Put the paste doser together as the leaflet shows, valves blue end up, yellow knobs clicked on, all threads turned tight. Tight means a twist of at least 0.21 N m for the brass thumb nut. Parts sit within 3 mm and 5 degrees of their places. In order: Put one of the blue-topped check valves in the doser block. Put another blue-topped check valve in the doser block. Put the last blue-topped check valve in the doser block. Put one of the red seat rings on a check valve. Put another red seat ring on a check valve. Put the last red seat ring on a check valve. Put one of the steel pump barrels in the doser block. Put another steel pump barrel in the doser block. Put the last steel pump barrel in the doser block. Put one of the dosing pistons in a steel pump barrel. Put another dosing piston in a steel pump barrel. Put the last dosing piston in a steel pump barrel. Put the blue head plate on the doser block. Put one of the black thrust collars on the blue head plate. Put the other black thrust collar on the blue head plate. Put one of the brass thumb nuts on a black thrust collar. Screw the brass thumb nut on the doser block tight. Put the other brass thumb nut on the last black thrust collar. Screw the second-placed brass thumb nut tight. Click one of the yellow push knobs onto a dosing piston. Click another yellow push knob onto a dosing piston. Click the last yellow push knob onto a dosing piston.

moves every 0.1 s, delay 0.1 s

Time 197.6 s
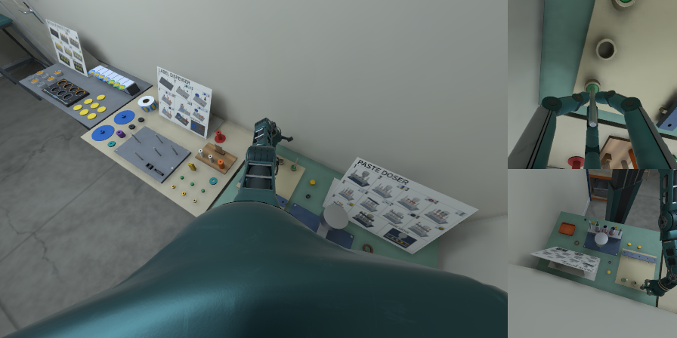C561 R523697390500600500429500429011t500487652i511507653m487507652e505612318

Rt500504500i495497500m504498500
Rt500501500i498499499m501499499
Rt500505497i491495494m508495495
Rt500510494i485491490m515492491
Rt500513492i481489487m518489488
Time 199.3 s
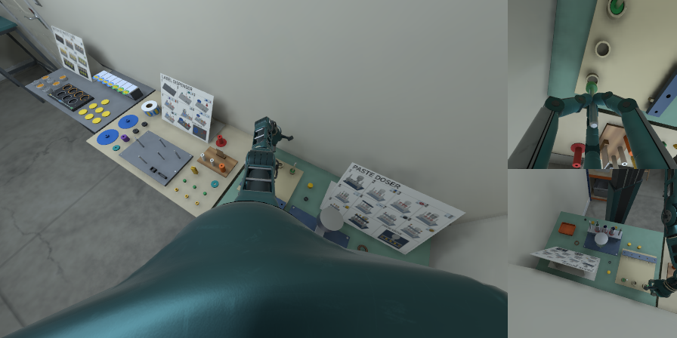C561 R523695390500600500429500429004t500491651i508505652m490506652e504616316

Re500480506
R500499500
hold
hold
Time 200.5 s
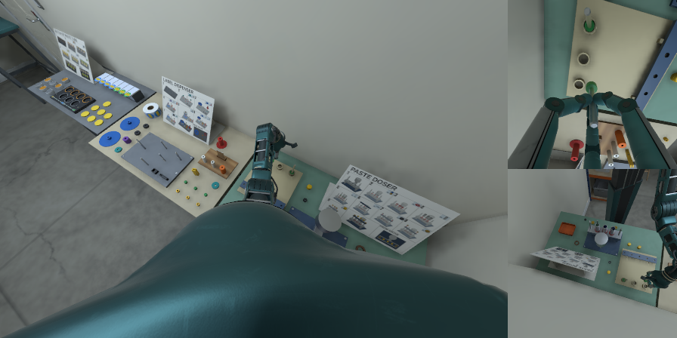C561 R526691377500600500424501435004t500491651i508505652m490506652e504631300

R513483453499508500500
R513483452499509500500
R514484452499509500500
R514485451499510500500
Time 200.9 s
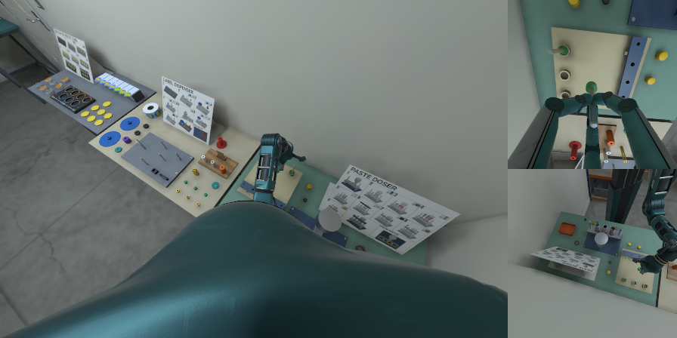C561 R531682354500600501416501446004t500491651i508505652m490506652e504641283

R514485451499510500500
R514486452499510500500t500511494i482491488
R514486452499511500500i482491488
R514487451499512500500i482491488
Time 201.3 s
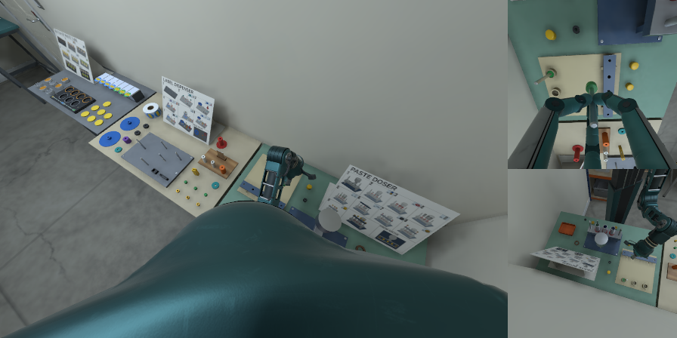C561 R537676332500600501409500460004t500491651i508505652m490506652e504647269

R514488451499512500500i482491488m518490488
R514488451499512500500i482491488
R514489451499513500500i482491488
R514490450499513500500i482491488
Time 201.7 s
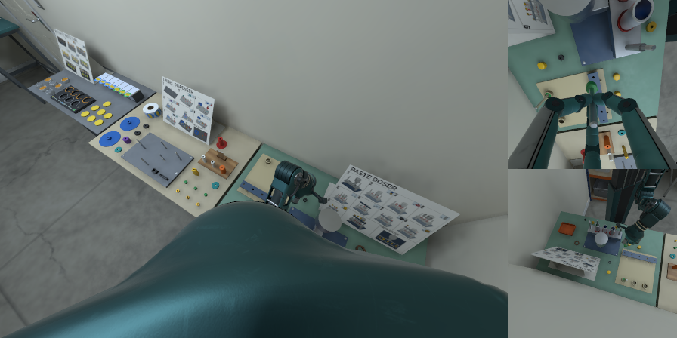C561 R543671310500600501403500477004t500490651i508505652m490506652e502649257

R514491450499513499500i482491488
R514492450499514499500i481491488
R513494452499514500500i481491488
R512498456499512500500i481491488
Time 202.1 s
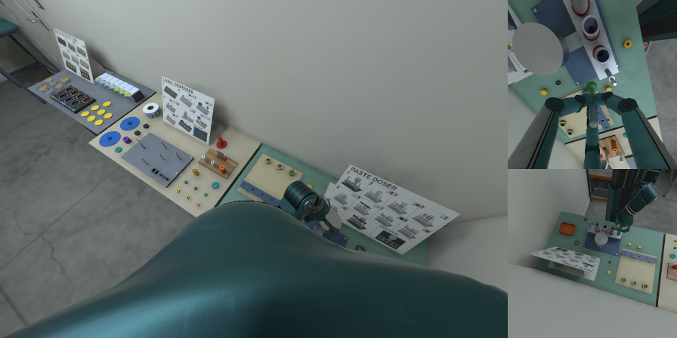C561 R548667288500600501400500497004t500490651i508505652m490506652e498650248

R509503466499509499500i481491488
R506508479499505499500i481491488
R504508490i481491488
R502504497i481491488
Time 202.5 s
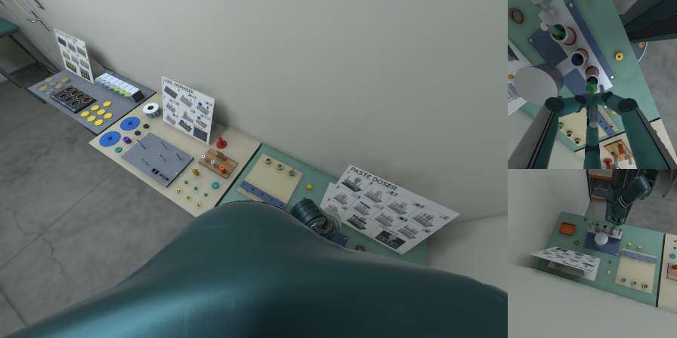C561 R551669275500600500400500508004t500490651i508505652m490506652e492650243

Ri481491488
Ri481491488
Ri481491488
Ri481491488
Ri481491488
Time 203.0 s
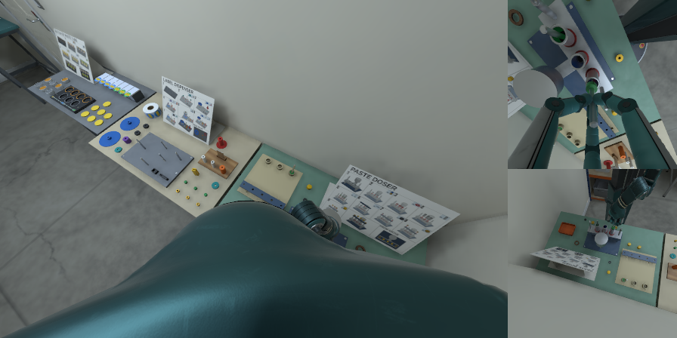C561 R551669275500600500400500508004t500490651i508505652m490506652e492650242

Ri481492488
Ri481492488
Ri481492488
Ri481492488m518490488
R500501499i481492488m518490488
R499503498i481492488m518490488
R499505498i481492488m518490488
R499507499i481492488m518490488
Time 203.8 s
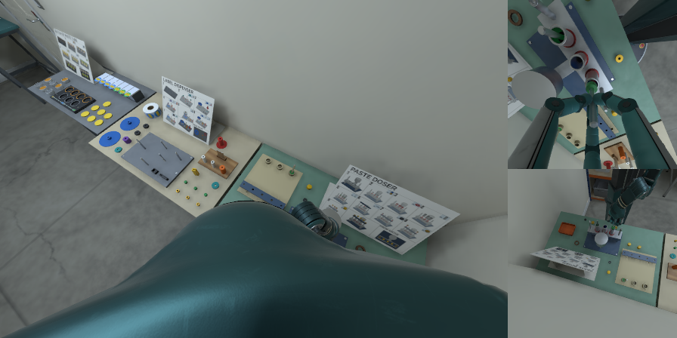C561 R551670274500600500400500508004t500490651i508505652m490506652e491650242

R500511500i481492488m518490488
R500516500i481492488m518490488
R501520500i481492488
R501521500t500510495i481492488m518490488
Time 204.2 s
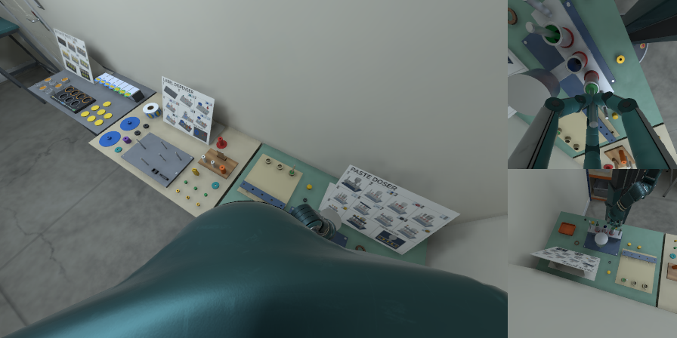C561 R551675274500600500400500508004t500490651i508505652m490506652e488649239

R500518500i481492488
R500514500500500500500i481492488m518490488
R501508500i481492488m518490488
R500503500t500511494i481492488m518490488
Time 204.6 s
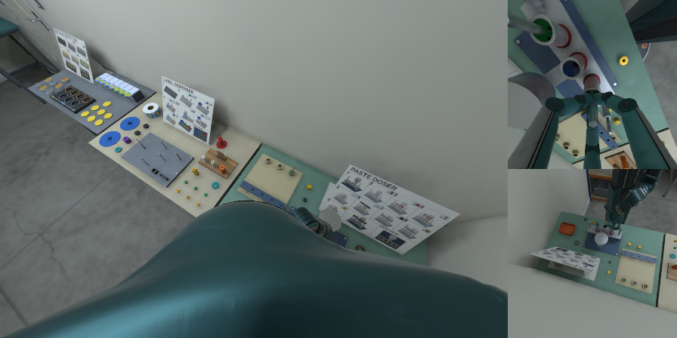C561 R551684274500600500400500508004t500490652i508505652m490506652e485649237

Ri481492488m518490488
Ri481492488m518490488
Ri481492488m518490488
Ri481492488m518490488
Ri481492488m518490488
Ri481492488m518490488
Ri482492489m517491489
R500500500500501500500t500505497i491496495m509495495
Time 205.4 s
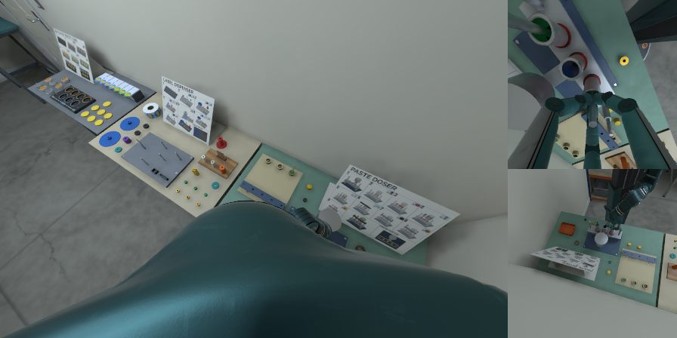C561 R551684274500600500400500508004t500490651i508505652m490506652e485649237

R500500500500502500500t500499500i500500501m501500500
R500500500500503500500i501500500m499500500
R500500500500503500500t500499500i501501500m499501500
R500496500t500498500i502501499m498501499
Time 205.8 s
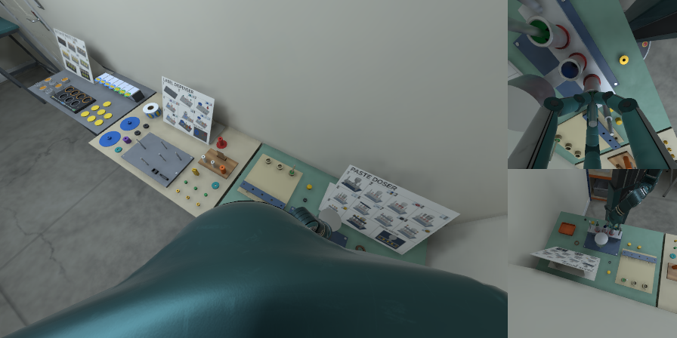C561 R551684274500600500401500511008t500488652i510506653m488507653e486649237

R500489500t500497499i503501499m498501499
R501479500t500495500i506503499m496502500
R500469500i505503500m497502501
R502463506t500497501
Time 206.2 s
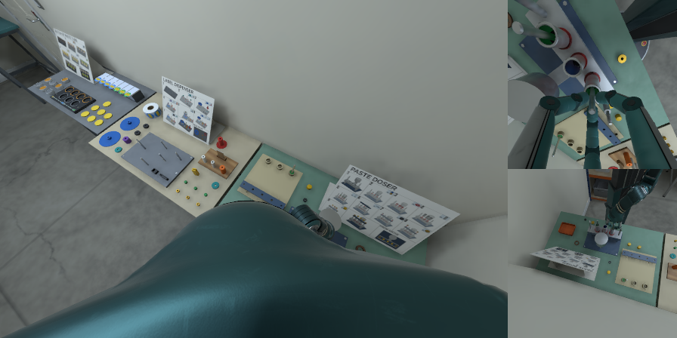C561 R551677274500600500401500512016t500484652i514508652m485508652e487649239

R505460515499499501500
R507470528499493501500
R509487541500486500500t500499500
R508501549500483500500
